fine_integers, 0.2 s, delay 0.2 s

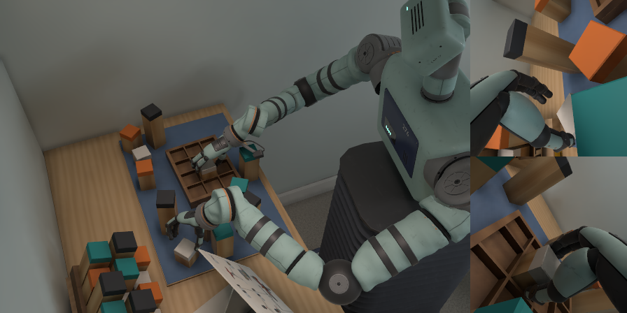R 552 -189 70, 29 -14 -95, 93 28 24, 46, tips 13 9 105, 18 68 105, 3 68 105. L 641 61 92, 23 25 -94, -74 67 0, 57, tips 13 -5 104, 18 -75 105, 3 -75 105. Base. Camera 641 716 1144, -12 -65 -75, -98 18 1
55160,-18884,7001,17119,22444,912,4632,1280,899,10481,1755,6773,10531,346,6807,10522,64070,6051,9225,-11462,25698,1984,5740,1292,-469,10449,1770,-7462,10545,349,-7476,10528,0,0,0

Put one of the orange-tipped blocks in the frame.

55870,-18985,10824,17363,22154,908,6291,1276,153,10471,1755,7673,10531,346,7708,10522,64057,6046,9242,-11462,25696,1984,5733,1291,-438,10447,1771,-7484,10549,345,-7437,10526,-3,-5,-4
